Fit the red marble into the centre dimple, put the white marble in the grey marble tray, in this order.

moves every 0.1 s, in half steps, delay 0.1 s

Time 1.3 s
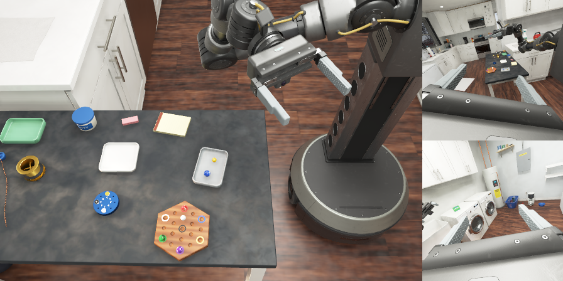C556 R539606339548507412412505452110e498654431 L657615332401507509511541591110e766652352

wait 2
R499506493503500499500
R494514484508502497500
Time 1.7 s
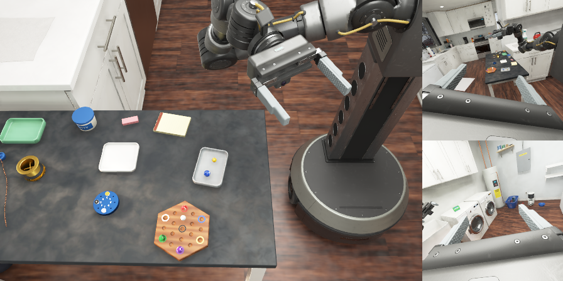C556 R539607339548507412412505452110e498654431 L657615332401507509511541591110e766652352

R491524472513502495500e497492492
R487536461518504495500e496488485
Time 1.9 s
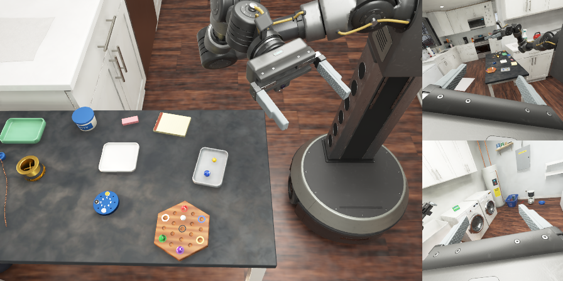C556 R539609336547510412412508453110e497653430 L657615333401507509511541591110e766652352

R482550451523506493500e495486481
R476564446529508493500e495480482
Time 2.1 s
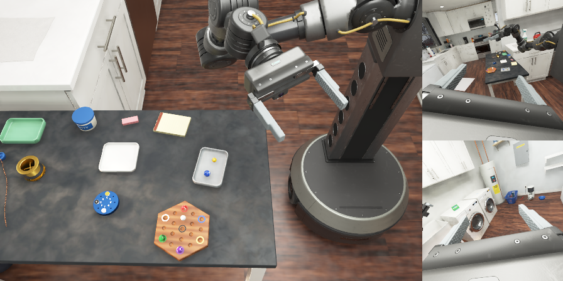C556 R537613331546515413411513456110e497652428 L657615332401507509511541591110e766652352

R471580441534512493500e495478482
R465594441538514493500e494474480
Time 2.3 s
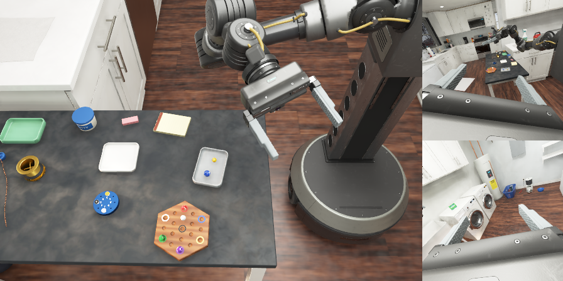C556 R535618327545521413411519459110e497651427 L657615332401507509511541591110e766652352

R457610444542518494500e494474480
R448622451545520498500e494468480
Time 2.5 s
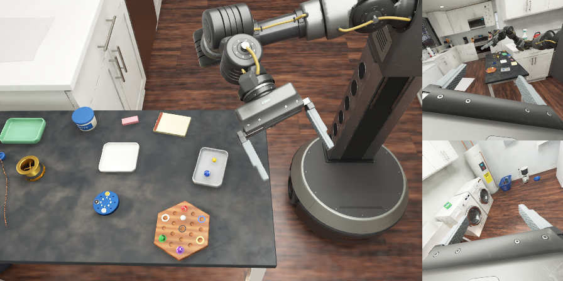C556 R532628321541531414410526466110e496648425 L657615333401507509511541591110e766652352

R438634462548524501500e494466484
R427642477549528502500e495468487
